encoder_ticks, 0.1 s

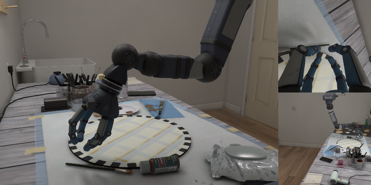R joints -4 14 93 3 -79 77, 499 31 830, 47 2 -88, 22 -97 9, 34, tips 0 -25 147, 25 0 146, 0 25 147, -25 0 147. Torso joints 480. Base. Camera 555 649 1117, -31 -92 -24, -95 32 0
1998,2210,3101,2086,1153,2926,34,0,-25,147,25,0,146,0,25,147,-25,0,147,480,0,0,2048

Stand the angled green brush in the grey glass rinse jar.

1995,2222,3084,2062,1149,2960,34,0,-25,147,25,0,147,0,25,147,-25,0,147,480,0,0,2048
